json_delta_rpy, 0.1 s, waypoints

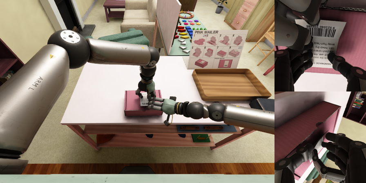R 488 -86 905, 43 74 -51, -11 60 79, 25, tips 0 -23 145, 23 19 146, 0 20 147, -23 19 146. L 561 -53 890, 4 -1 -100, -3 100 -1, 29, tips 0 24 144, 23 -23 146, 0 -23 146, -23 -22 146. Base. Head 0 52. Camera 127 -2 1487, 62 0 -78, 0 -100 0

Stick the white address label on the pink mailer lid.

{"right": {"position": {"x": 2.9, "y": 0.1, "z": 0.2}, "rotation": {"roll": -0.1, "pitch": -0.5, "yaw": 0.0}, "thumb": {"thumb_x": 0.0, "thumb_y": 0.5, "thumb_z": -0.1}, "index": {"index_x": 0.0, "index_y": -0.2, "index_z": -0.2}, "middle": {"middle_x": 0.0, "middle_y": 0.9, "middle_z": 0.0}, "ring": {"ring_x": 0.0, "ring_y": 0.4, "ring_z": -0.1}}, "left": {"position": {"x": -0.3, "y": 0.8, "z": -10.4}, "rotation": {"roll": 0.2, "pitch": 0.3, "yaw": 0.1}, "grip": 0.24, "thumb": {"thumb_x": 0.0, "thumb_y": 0.2, "thumb_z": 0.8}, "index": {"index_x": 0.0, "index_y": -0.5, "index_z": 0.9}, "middle": {"middle_x": 0.0, "middle_y": -0.5, "middle_z": 0.5}, "ring": {"ring_x": 0.0, "ring_y": -0.2, "ring_z": 0.5}}, "head": {"pan": -0.1, "tilt": 0.0}}
